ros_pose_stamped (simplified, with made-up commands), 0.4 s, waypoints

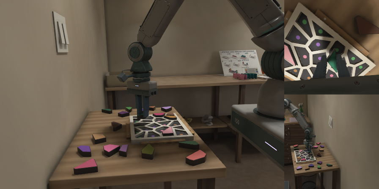R 499 -125 63, -1 0 -100, 74 -67 -1, 21. Base. Camera 494 641 288, 1 -98 -20, -100 0 -3
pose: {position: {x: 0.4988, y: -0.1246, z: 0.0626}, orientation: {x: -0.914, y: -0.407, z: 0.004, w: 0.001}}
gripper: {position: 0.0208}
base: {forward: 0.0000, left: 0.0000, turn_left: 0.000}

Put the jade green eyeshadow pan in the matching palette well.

pose: {position: {x: 0.5146, y: -0.0731, z: 0.0604}, orientation: {x: -0.734, y: -0.679, z: 0.001, w: 0.004}}
gripper: {position: 0.0148}
base: {forward: -0.0001, left: 0.0000, turn_left: 0.000}
